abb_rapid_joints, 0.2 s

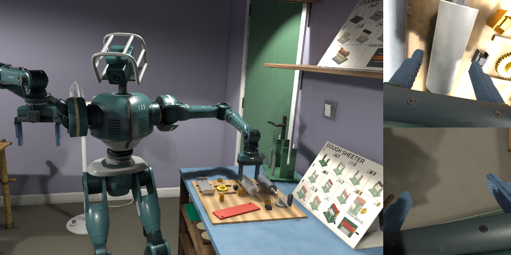R joints 4 125 12 114 128 -89 47, 332 -362 323, 0 -1 -100, 34 94 -1, 110. L joints 91 93 -103 101 -92 78 -7, 347 518 67, 0 0 -100, -27 -96 0, 68. Torso joints 366. Base. Camera 1455 -366 630, -87 44 -23, 45 89 4
T_ROB_R: MoveAbsJ [4.2,124.8,12.0,114.4,127.9,-89.3,46.7], vmax, fine, tool0;
T_ROB_R: g_MoveTo 110.0;
T_ROB_L: MoveAbsJ [90.6,92.9,-102.5,100.7,-92.3,78.4,-7.4], vmax, fine, tool0;
T_ROB_L: g_MoveTo 68.3;
Set_torso [366.5];
Set_base [0.0,0.0,0.0];

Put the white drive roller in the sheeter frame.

T_ROB_L: MoveAbsJ [87.5,91.9,-104.6,99.6,-93.0,73.1,-7.4], vmax, fine, tool0;
Set_base [-0.1,0.2,0.0];
